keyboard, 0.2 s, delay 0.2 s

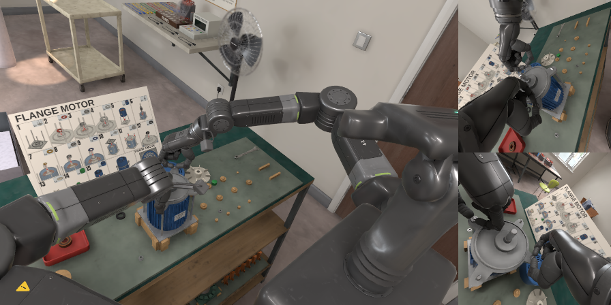R -58 618 662, 0 100 0, -100 0 6, 0, tips 17 35 106, 20 55 108, 7 44 67, -10 42 59, -22 40 54. L -70 620 518, 0 100 0, 3 0 -100, 0, tips 18 -35 107, 20 -56 108, 7 -44 63, -10 -41 57, -22 -41 51. Base. Camera 1664, 11 62 77, 99 -17 0

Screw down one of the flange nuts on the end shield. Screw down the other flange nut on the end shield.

R> d1 s1 e14 thumb 0 1 0 index 0 -1 -1 middle 0 0 -2 ring 0 1 -2 L> d1 w1 e14 x1 ring -1 -2 0
